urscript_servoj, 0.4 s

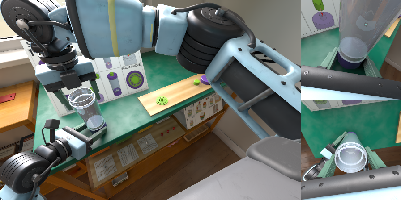R joints 136 0 -90 71 -76 94 60, 520 60 996, 0 1 -100, 19 -98 -2, 71. L joints 44 22 -24 125 -139 59 -9, 518 65 856, 61 -68 -40, -75 -67 0, 61. Torso joints 352. Camera 207 -31 1255, 65 -27 -71, -38 -93 0
servoj([2.3710, 0.0024, -1.5657, 1.2331, -1.3179, 1.6485, 1.0517]) # right
rq_move(91) # right
servoj([0.7762, 0.3774, -0.4144, 2.1738, -2.4284, 1.0296, -0.1552]) # left
rq_move(114) # left
set_torso([0.352])

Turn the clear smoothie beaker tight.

servoj([2.4078, 0.0008, -1.6233, 1.2367, -1.2727, 1.6100, 1.9314]) # right
rq_move(113) # right
servoj([0.7734, 0.3776, -0.4144, 2.1751, -2.4318, 1.0254, -0.1583]) # left
rq_move(137) # left
